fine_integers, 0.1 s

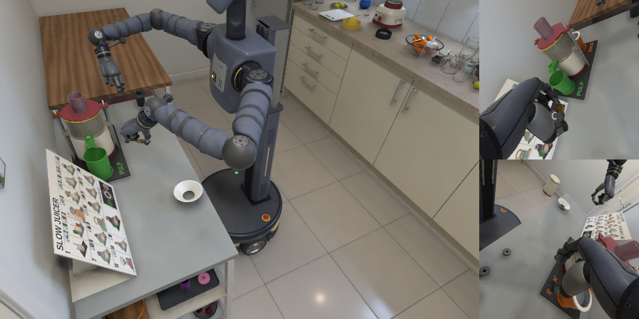R 482 -325 950, 1 2 -100, -14 99 1, 42, tips 15 18 124, 23 75 126, 6 75 125, -10 40 66, -21 39 59. L 489 128 971, 3 -2 -100, -68 73 -4, 5, tips 18 -33 107, 18 -59 108, 6 -45 62, -10 -43 56, -22 -41 51. Base. Camera 560 1033 1718, -34 -63 -69, -90 44 4
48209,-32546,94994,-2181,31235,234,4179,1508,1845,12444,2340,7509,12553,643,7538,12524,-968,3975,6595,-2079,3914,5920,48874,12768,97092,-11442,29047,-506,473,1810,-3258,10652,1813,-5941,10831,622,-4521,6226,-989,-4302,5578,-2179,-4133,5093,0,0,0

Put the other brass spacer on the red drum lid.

44512,-33801,92679,-4773,31030,166,4203,1521,1790,12459,2338,7531,12555,640,7559,12530,-974,3965,6592,-2090,3895,5849,50171,7641,98978,-13346,28292,-531,0,1979,-5021,9589,2236,-4034,9568,626,-4448,6304,-1001,-4328,5559,-2141,-4134,5093,-2,1,1
